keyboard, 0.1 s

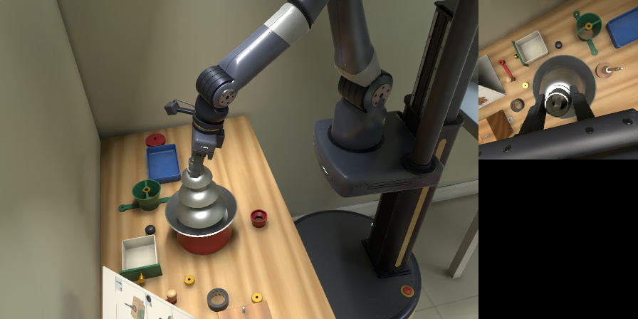R -125 686 758, -29 96 -3, -6 1 100, 39. Camera 942, -2 66 75, 100 3 0

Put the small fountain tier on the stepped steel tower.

> x10
